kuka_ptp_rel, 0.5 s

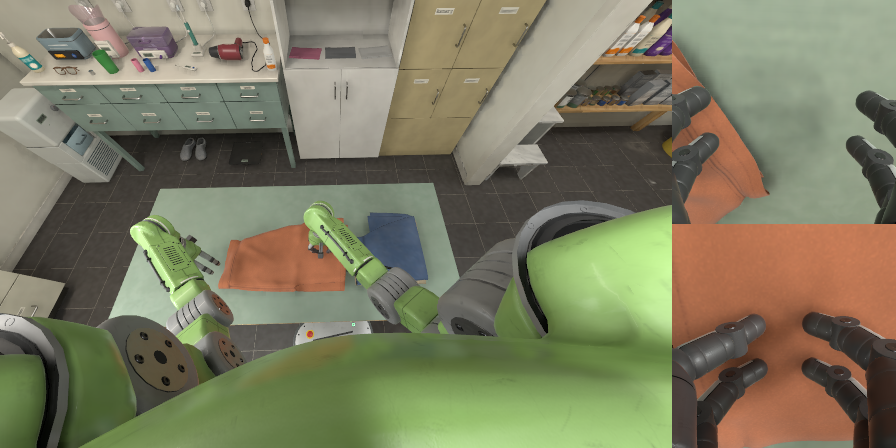R joints -26 -12 43 55 33 -104 -21, 424 -27 28, -1 0 -100, 18 98 0, 24, tips 18 -19 146, 18 20 147, -18 21 147, -18 -21 147. L joints 32 -1 37 55 144 110 -16, 448 427 62, 0 1 -100, 63 78 1, 98, tips 18 56 147, 18 -58 147, -18 -57 147, -18 56 147. Torso joints 843. Base. Head -12 63. Camera 96 -10 870, 44 -9 -89, -20 -98 0

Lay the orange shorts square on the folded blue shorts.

R: PTP_REL {A1 0.52, A2 -0.19, A3 0.32, A4 3.74, A5 2.63, A6 -5.45, A7 2.15}
R: GRIP(23.1)
R: SET_index({index_x 0.0, index_y -1.5, index_z -0.3})
R: SET_ring({ring_x 0.0, ring_y 0.0, ring_z -1.4})
L: PTP_REL {A1 -5.53, A2 -10.17, A3 5.28, A4 7.75, A5 -2.15, A6 4.32, A7 9.16}
L: GRIP(82.1)
L: SET_index({index_x 0.0, index_y 8.5, index_z 0.0})
L: SET_middle({middle_x 0.0, middle_y 10.5, middle_z 0.0})
L: SET_ring({ring_x 0.0, ring_y -6.9, ring_z -0.3})
SET_torso({t1 4.4})
